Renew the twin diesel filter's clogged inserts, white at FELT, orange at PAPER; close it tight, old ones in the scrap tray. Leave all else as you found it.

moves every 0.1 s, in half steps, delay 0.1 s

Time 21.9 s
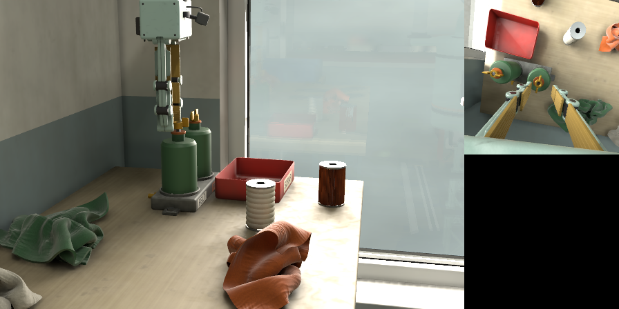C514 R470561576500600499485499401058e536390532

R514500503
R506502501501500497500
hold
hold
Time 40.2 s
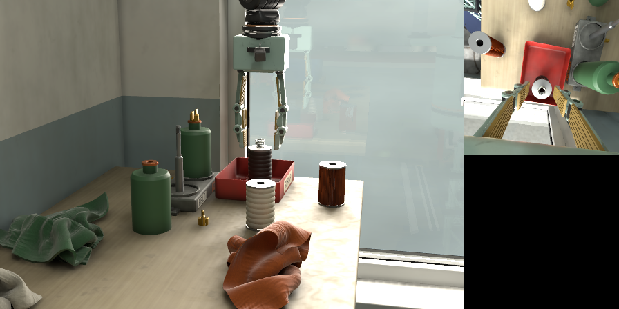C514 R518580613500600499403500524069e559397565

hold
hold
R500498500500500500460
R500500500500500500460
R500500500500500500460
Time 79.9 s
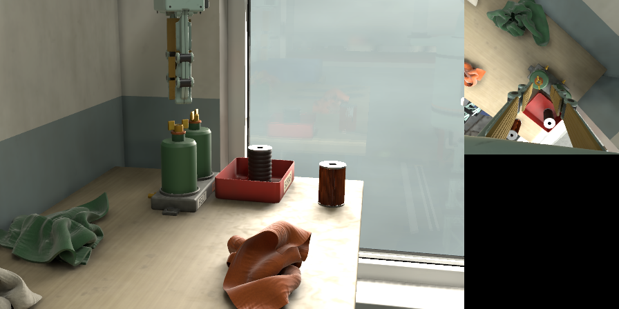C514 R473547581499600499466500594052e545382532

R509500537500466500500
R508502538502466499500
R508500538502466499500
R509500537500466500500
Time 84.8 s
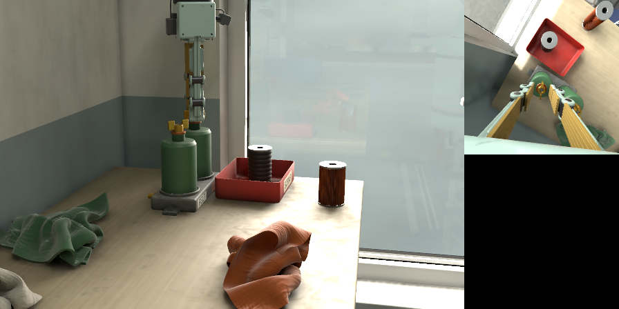C514 R480562607500600499520499402044e545397551

R538500533500502500500
R543500548
R527500554500504500500
R499500550500504500500
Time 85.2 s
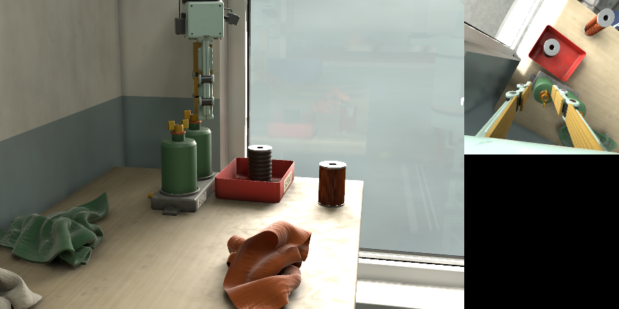C514 R485562613500600499519499402058e548397554

R480500546
R459500533502502499500
R441500512503504501500
R434500490503504501500
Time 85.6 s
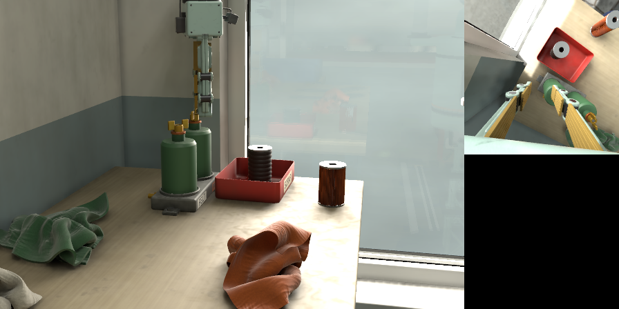C514 R482562622500600498517498401058e547402559

R438500473503504501500
R456500462
R482502450501504502500
R512500452501504502500
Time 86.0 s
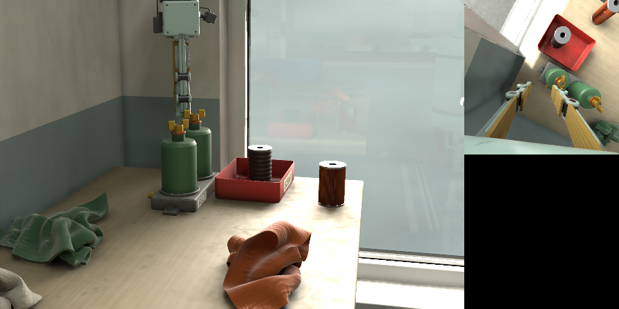C514 R471562618501600499514499401057e541406556

R539498461499504503500
R558498475
R574500493497502499500
R567498516499502498500
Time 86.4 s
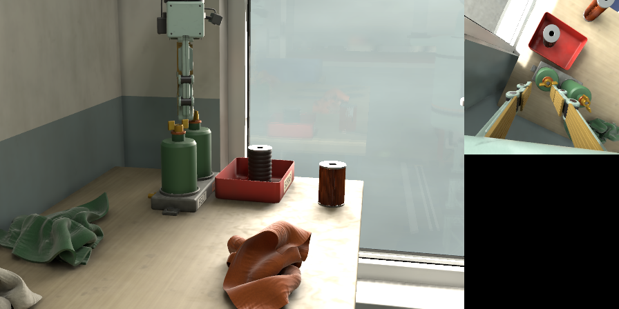C514 R476562610499600500512500401057e543399552

R552500533498504497500
R526498545
R506500551499504498500
R483500544
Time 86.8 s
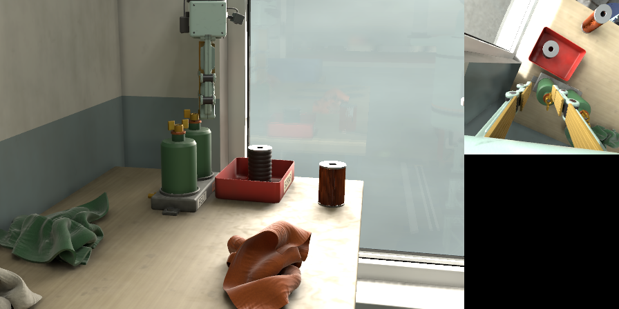C514 R486562615499600500509500400058e549396556

R455500529502502499500
R437502512502502499500
R429500496502504499500
R439500480
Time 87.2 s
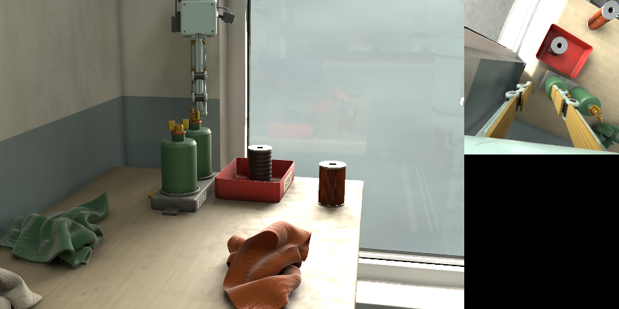C514 R480561622500600498508498400058e546403559

R461500461504504502500
R491500449502504503500
R516500447501504502500
R536500460
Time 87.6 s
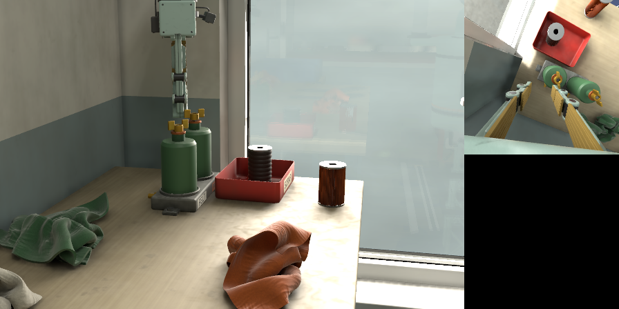C514 R471561615501600500505500400057e541404554

R556498476498504501500
R573500496
R572498516497502499500
R554498529496502498500
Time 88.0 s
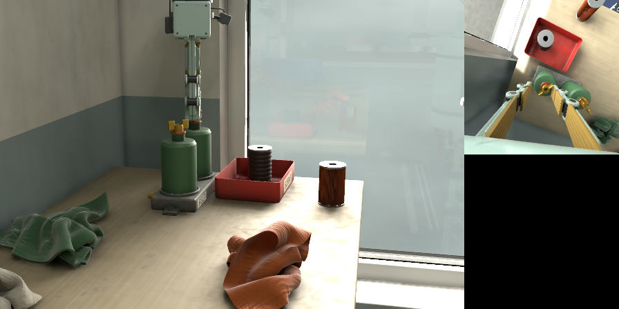C514 R481562610499600501503501400058e546396552

R528498544498504497500
R510500541
R501500523
hold
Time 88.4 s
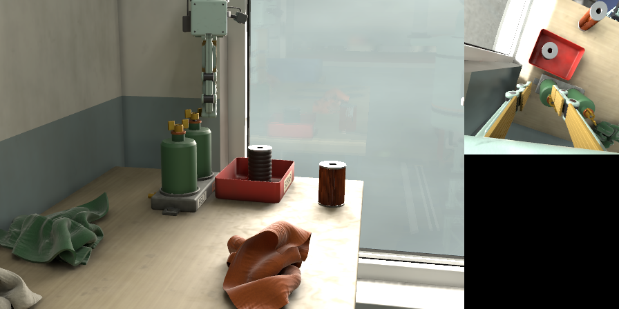C514 R488561617499600499501499400058e550397557

hold
hold
R483500514
R463500528500502500500
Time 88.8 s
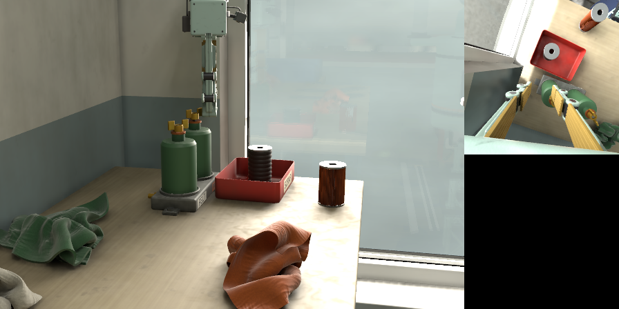C514 R488561618500600499501499400058e550397557

R441502526500504500500
R434502509500504500500
R438500485501504502500
R451500468
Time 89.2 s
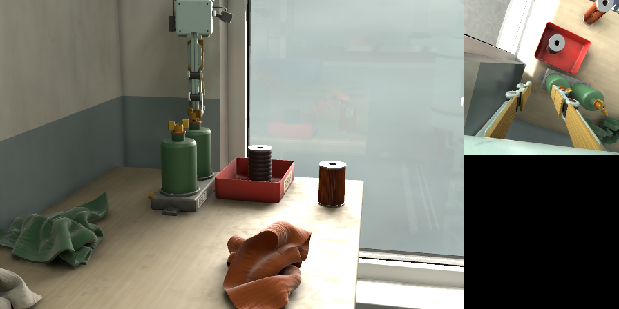C514 R478561622501600498499498400058e545404559

R474498455504504502500
R496498450501504502500
R530500457501504502500
R553498471
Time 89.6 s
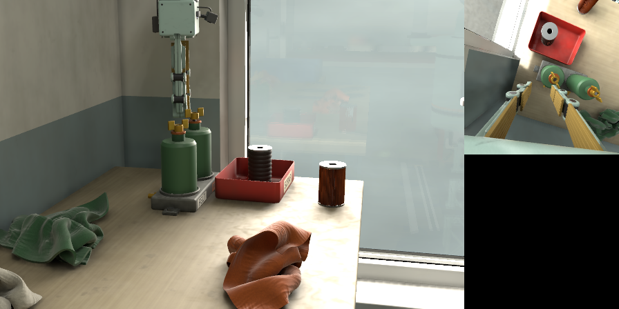C514 R472561614500600500496500400057e542403554

R569498482497502499500
R573498498497504499500
R556500521
R535500539498502497500
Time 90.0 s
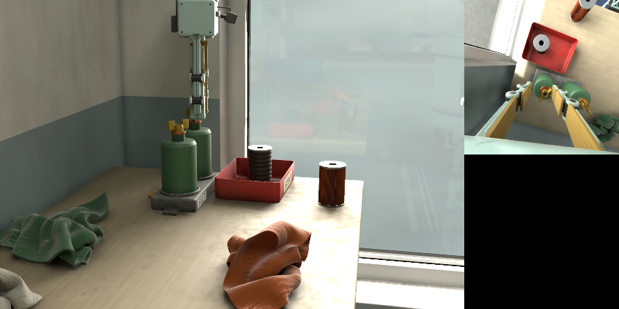C514 R484561610499600500494500400058e548395552

R511502550498502497500
R492502550499504498500
R465500539
R441500523502504499500
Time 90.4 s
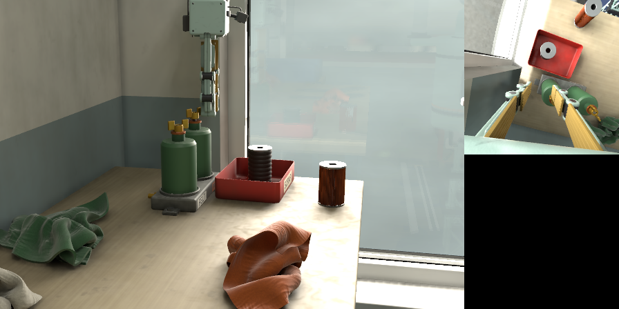C514 R488561619499600499492499400058e551397558

R429502505
R432500491503504501500
R453500471503504501500
R477500457
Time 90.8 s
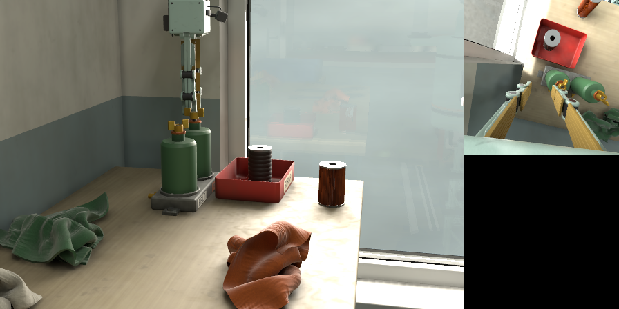C514 R476561621500600498490498401057e544405558

R507498448501502502500
R528498451501504502500
R551498465
R571498481497502499500
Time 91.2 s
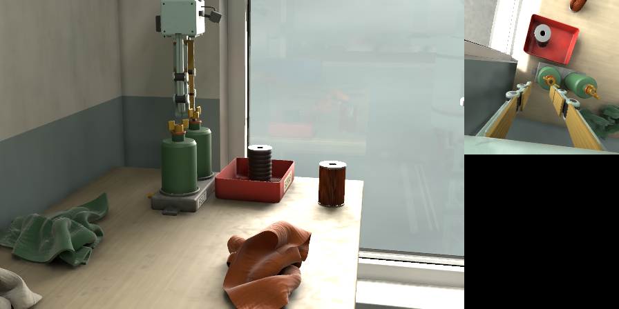C514 R474561612499600500487500401057e543400553

R568498506497502499500
R553500516496504498500
R505500497
R464500473
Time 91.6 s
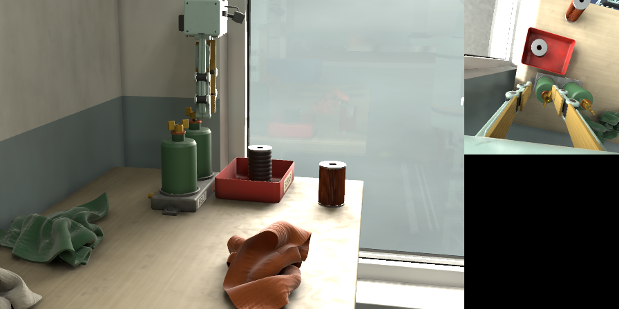C514 R487561611499600500485500401058e550394553

R452502469
R467500486
R487500499
hold
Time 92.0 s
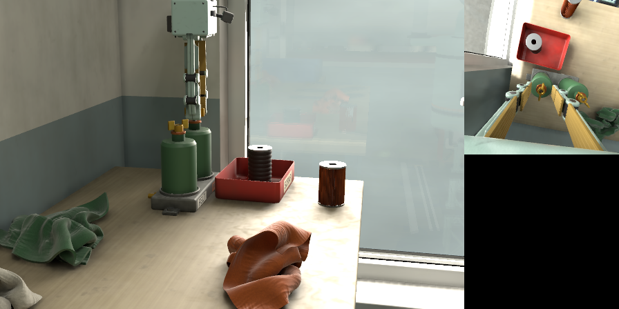C514 R480561607500600499485499401058e545396551

hold
R500498500
R500498500501500502460
R500500500500500500460
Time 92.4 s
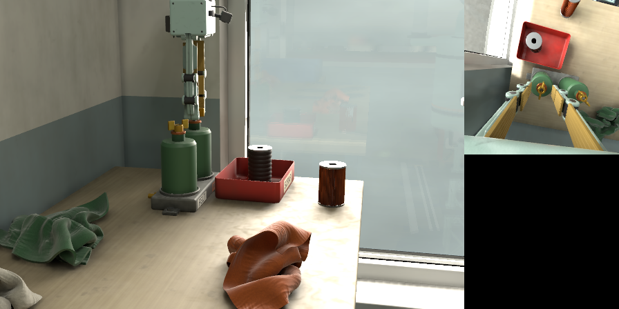C514 R480561607500600499485499401058e545396551

R500500500500500500460
hold
R500500500500500500460
R500498500500500500465
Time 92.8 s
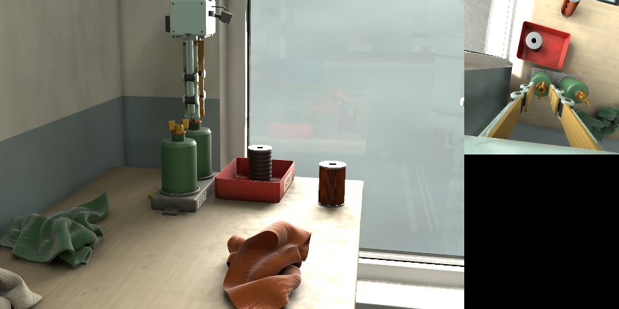C514 R480561607500600499485499401035e545396551

R500500500
hold
R500496500
R500478500
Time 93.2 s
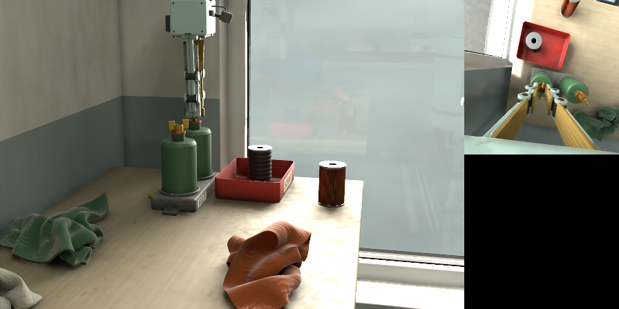C514 R480561607500600499485499401019e545396551

R501456497500504500500
R504442483500516500500
R506446465499528498500
R508464445499534498500
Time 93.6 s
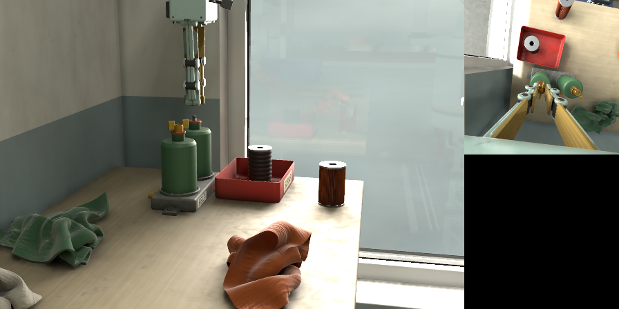C514 R480552605499600500477500403019e548391548

R509486432499536498500
R509502425499536498500
R509508425499534498500
R509506425497534499500
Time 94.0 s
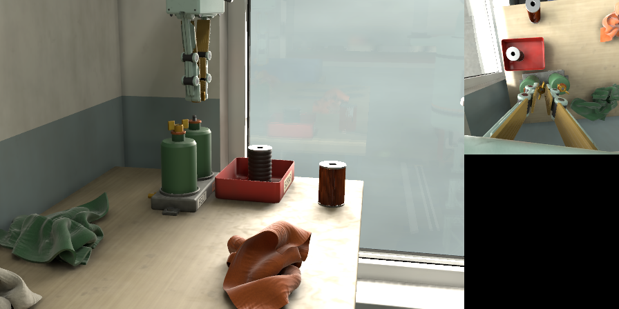C514 R482549591499600501453500412019e549383539

R512508426496534498500
R512508426496534498500
R510508427497534499500
R510514430497536499500
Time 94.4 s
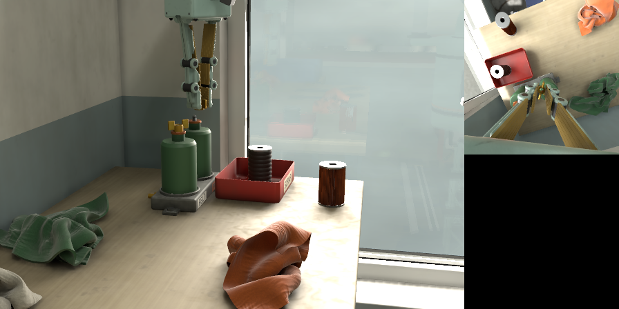C514 R484551576500600500432500426019e549378532

R510524434497536499500
R508542445497534499500
R505554456497534499500
R503564465497534499500
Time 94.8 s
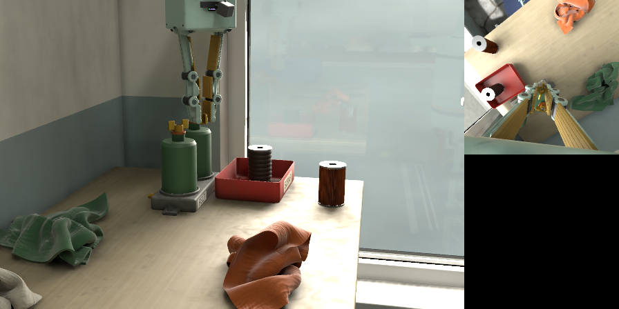C514 R486557563500600500416500446019e546377526

R504568469498534501500
R503568472500534500500
R506568472500536500500
R504570473500536500500
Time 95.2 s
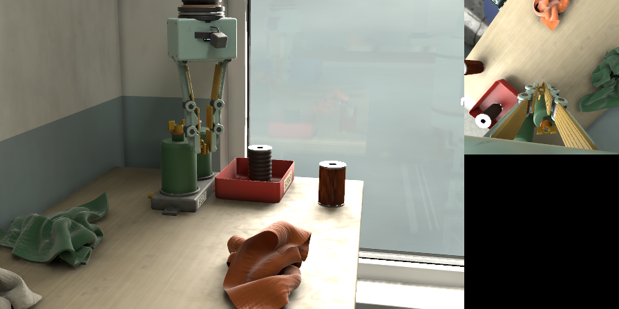C514 R487571556501600499405501469019e539384526

R504570473499534503500
R503568475499534503500
R504568473500534500500
R503568475500534500500
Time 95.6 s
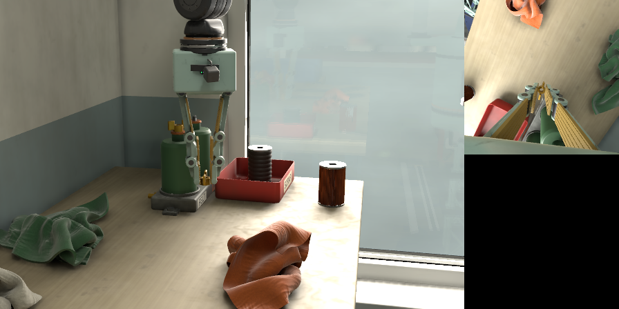C514 R487586551500600499400500494019e531393527

R503568475500534500500
R504560481501530502500
R501548487501522502500
R502534492498512501500
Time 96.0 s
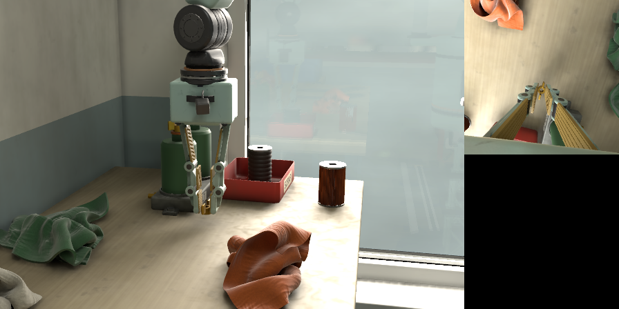C514 R488599547500600500401500517019e524403528

R501518497
R500508500
R500502500
hold
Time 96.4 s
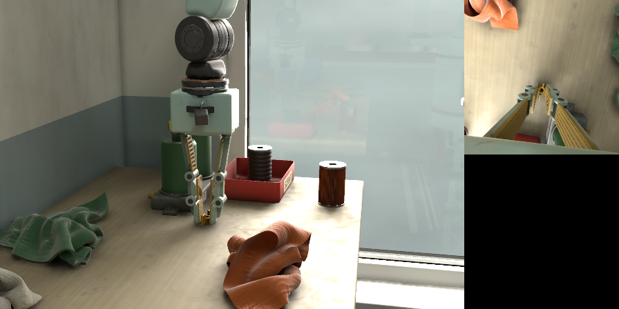C514 R488603546500600499402500520019e522407529

hold
R500500500500500500512
hold
hold
hold
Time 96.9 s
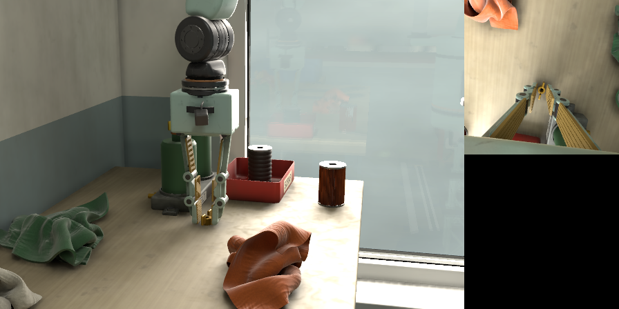C514 R488603546500600499402500520031e522407529

R500496500500500500540
R500476500500500500540
R500448500500500500540
R500418507500500500540
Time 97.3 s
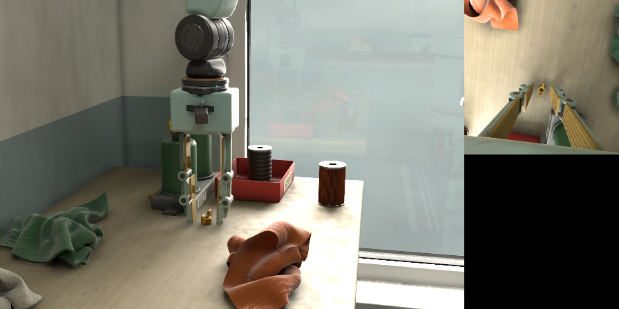C514 R488602546500600499402500520054e523405529

R499400513500500500531
R497394518
R497392521
R496394527501502497500
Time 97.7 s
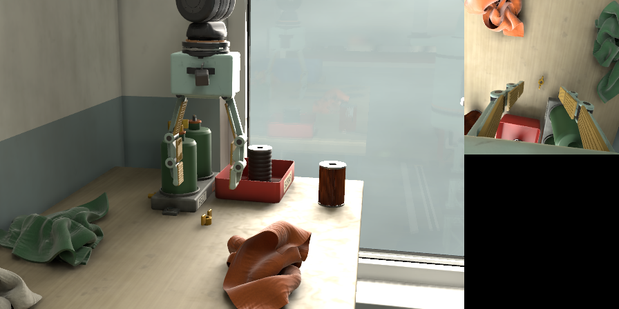C514 R488582548499600499402499520100e532391525

R496396531
R493402538499502498500
R493414548
R490440570
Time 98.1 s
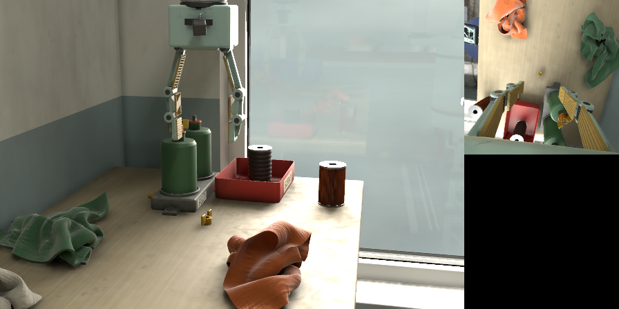C514 R487561554499600500402499521100e544378522

R487468591
R485492607499502498500
R484500612
R484504612503502501500
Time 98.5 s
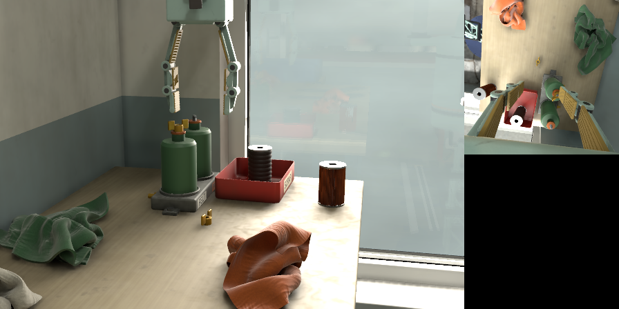C514 R485552571500600498402500522100e548378529

R485510610
R484522608
R486534604
R489554586503502501500
